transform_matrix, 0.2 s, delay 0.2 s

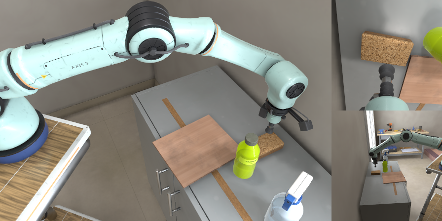R 570 -734 92, 0 1 -100, -94 35 0, 40. Camera -32 -651 755, 64 28 -72, 34 -94 -6
matrix: -0.347 -0.938 -0.003 0.570 -0.938 0.347 0.006 -0.734 -0.004 0.005 -1.000 0.092; gripper: 0.040

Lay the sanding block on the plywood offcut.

matrix: -0.347 -0.938 0.002 0.571 -0.938 0.347 -0.001 -0.735 0.000 -0.002 -1.000 0.073
